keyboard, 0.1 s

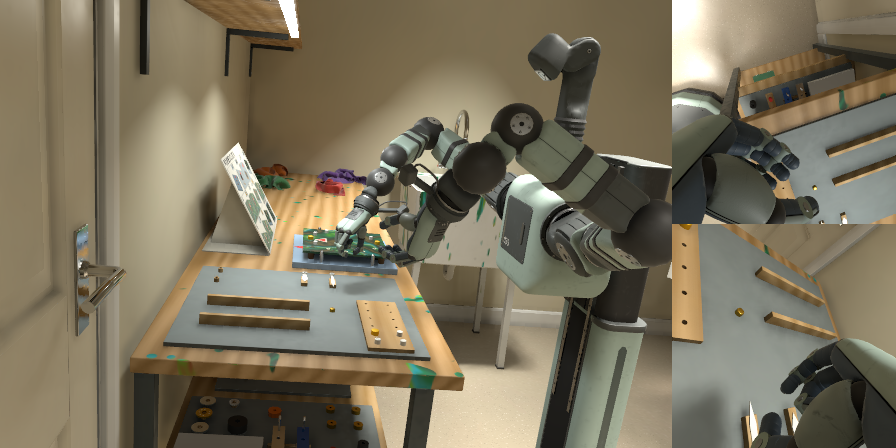R 71 407 1320, -2 100 -1, -70 -2 -72, 11, tips 14 22 91, 14 56 92, 5 36 62, -8 34 55. L 101 232 873, -61 24 76, -15 -97 19, 25, tips 12 -21 105, 18 -58 106, 4 -58 106, -10 -58 102. Base. Camera 500, 2 24 97, 100 -9 0

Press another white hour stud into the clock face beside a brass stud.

R> d9 s22 i1
